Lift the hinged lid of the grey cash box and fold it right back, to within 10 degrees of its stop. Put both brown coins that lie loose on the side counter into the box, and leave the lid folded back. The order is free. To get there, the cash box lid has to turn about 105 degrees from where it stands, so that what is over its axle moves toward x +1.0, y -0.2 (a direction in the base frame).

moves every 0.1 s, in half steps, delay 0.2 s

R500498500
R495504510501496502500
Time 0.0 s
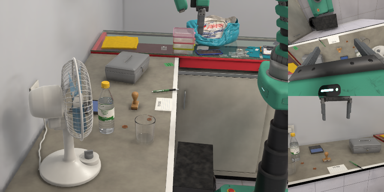C526 R558609637500600500490500401110e613535663

R488514526503490503500
R476526549505484503500
R464538569510476505500
R461548580511472507500
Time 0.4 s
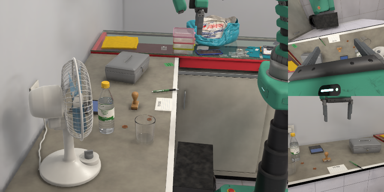C526 R556611641498600501495501400110e612536664

R460548583511470507500
R459546582512470508500
R456548581511470509500
R460548583511472509500
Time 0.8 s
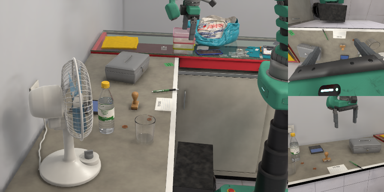C526 R548622658493599508516509402110e608540671

R457546583511472509500
R457546583512470508500
R457548583512470508500
R459548582512470508500
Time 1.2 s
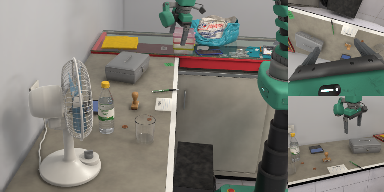C526 R538632676485598514536518408110e603545680

R458546580511470509500
R455544583511470509500
R457544583511470509500
R456546581511470509500
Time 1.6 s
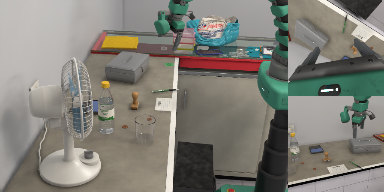C526 R529644694477596517554527420110e598552689

R458548580511470509500
R458548580511470509500
R458544580511470509500
R458544580512470508500
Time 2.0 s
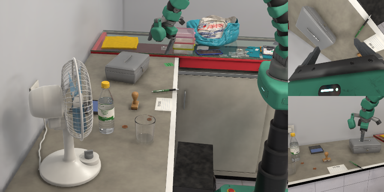C526 R519655712468593519568536437110e592560701

R456548579511470509500
R453552571511472509500
R445554559511472509500
R450552540509476508500
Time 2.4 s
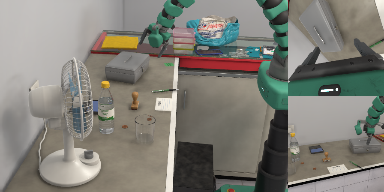C526 R510666729460590517578544456110e587571714

R461540522508484506500
R476522509505490506500
R488510502
hold
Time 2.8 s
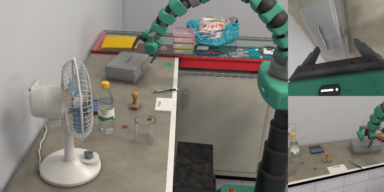C526 R500676737454587516582549471110e581584720

hold
hold
hold
hold
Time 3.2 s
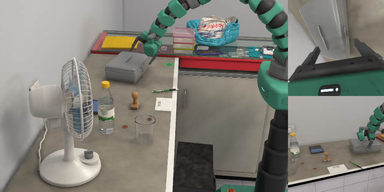C526 R500677737453587516582550472110e580585720

R502494499
hold
hold
hold
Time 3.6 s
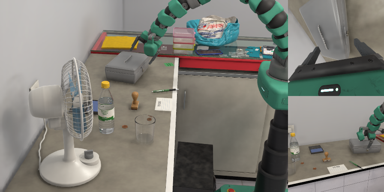C526 R500677737453587516582550472110e580585720

R487508500
R473522499
R465532498
R463530503
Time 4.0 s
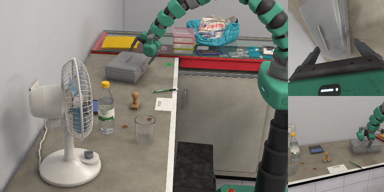C526 R498678737453587516582550472110e579586720

R471522503
R480510504
R490494503
R494484502
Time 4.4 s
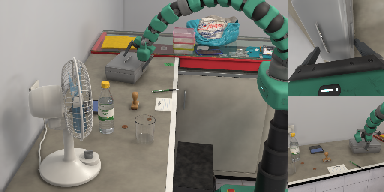C526 R491685737453587516582549472110e572594716

R497470503503500503500
R497458503502500506500
R491444502502500506500
R487434503502500509500
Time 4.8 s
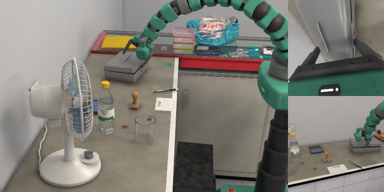C526 R490681738452586517582551472110e572593715

R480426507503500510500
R475424511503500510500
R466426513502500509500
R458430515504500507500
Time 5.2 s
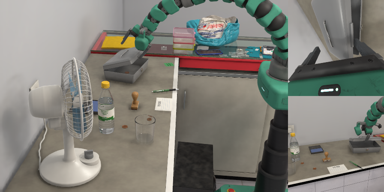C526 R487667739448583518579555473110e574586715

R449438517504500507500
R446452517504500507460
R446470520502500509460
R447484521501500507460
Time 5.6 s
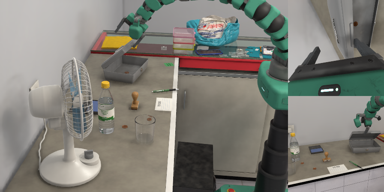C526 R478653742445581519577558474110e571583712

R443492522504500507460
R443500519504500507462
R440508519502500509500
R437512522502500509500e452570517
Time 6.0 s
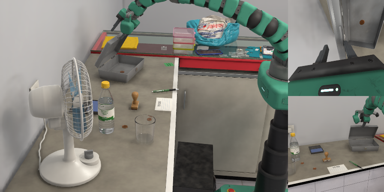C526 R467650746442579519575561474036e562590710

R436522523502500509500e454584526
R436530523503498510500e460590534
R445534518504498515500e479558525
R453528513504498517500e493532514
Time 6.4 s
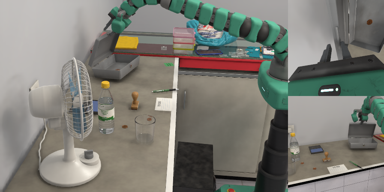C526 R455648750438576522571566475031e552604712

R471508506503498516500e498512507
R486496509502500512500e501500502
R494492505502500509500
hold
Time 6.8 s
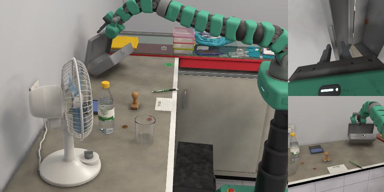C526 R447653752431569523565573478032e549614716

hold
hold
hold
R496488501494504505500
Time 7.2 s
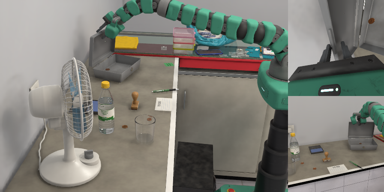C526 R446653753429567523563574479032e549612715

R490480503489506512500
R482486510496504517500
R475494513504500517500
R469506513507500518500
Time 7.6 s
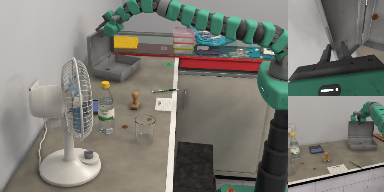C526 R445650754426564522558577473032e549613716

R469508516508500519500
R472506513510500518500
R475502513509500516500e494532508
R481498511507500515500e496518508
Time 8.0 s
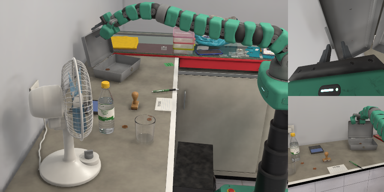C526 R438652757418552526547585478032e548620717

R485492510506500513500e499512508
hold
hold
hold
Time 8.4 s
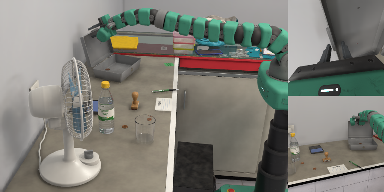C526 R434652758414543528539590482032e547626719

R500498500
hold
hold
hold
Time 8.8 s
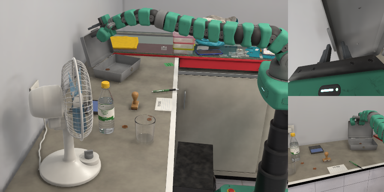C526 R433652759414543528539590482032e547627719

hold
R502494499
R503492500
hold
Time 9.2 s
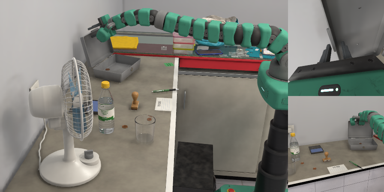C526 R433652759414542528539590482032e547628719

hold
hold
R515490496499500498500
R529484491498500494500
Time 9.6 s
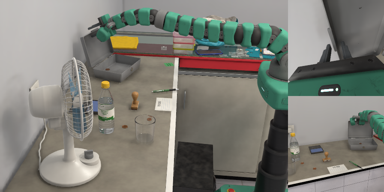C526 R433652759414542528539590482032e547627719

R548488486497500487500
R564504480493500477500e531416484
R576528470491500468500e531430481
R574558469490500464500e520462486
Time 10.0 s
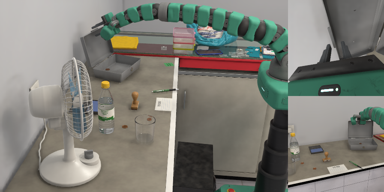C526 R440650757416547527544588482032e551613717

R565590471489498459500e504498492
R559596474489500459500
R562596474489500459500
R560594475490500464500
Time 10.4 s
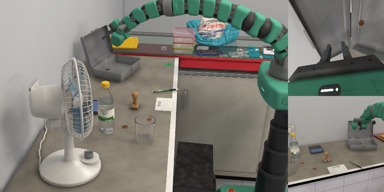C526 R455665750431569522565573477032e556603715

R559594479491500468500
R555584485493500477500
R548568491496500485500
R540538495
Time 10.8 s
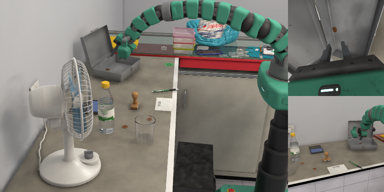C526 R467685745449584517580554473032e554607714

R537516495
R536502496
R539502496500500497500
R540498495
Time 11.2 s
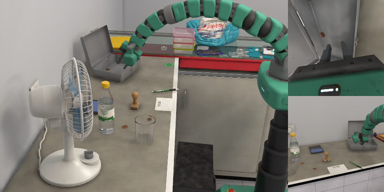C526 R475693743452586516581551472032e557607715

R543494495
R550494494
R547494494
R545494494
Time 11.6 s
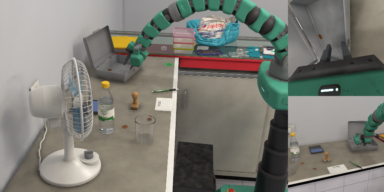C526 R484693742452586517582551473032e562601717

R536496496
R521496498
hold
hold
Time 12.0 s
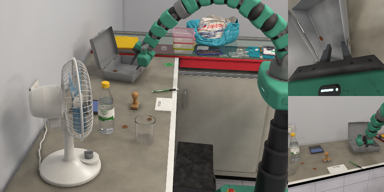C526 R492692741452586516582551473032e567596718

R503476497497502500509
R502454493496504498500
R500432469492506499500
R498430442487508500500
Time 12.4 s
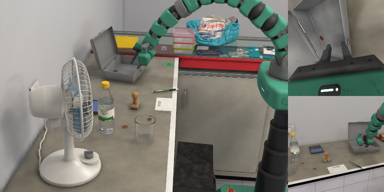C526 R492689741453587516582550471034e568594719

R500440419484510500500
R497456406482510500500
R496470396482510500500
R500480395483510499500
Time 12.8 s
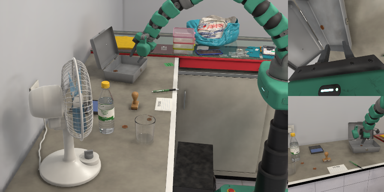C526 R492676727453588510579547461040e571584713

R499488391483510499500
R498492392482510500500
R499492393482510500500
R499492391482510500500
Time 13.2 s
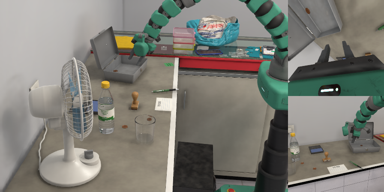C526 R491672704453588503576542450040e571579700

R498492389482510500500
R496490393482510500500
R498490395483510501500
R499490393484510500500
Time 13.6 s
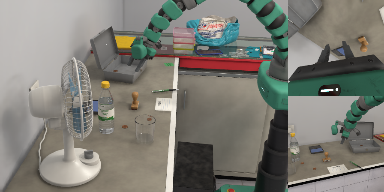C526 R490671681453588495571534439040e571578688

R498490392483510499500
R496490393482510500500
R498492395483510501500
R499492393483510501500
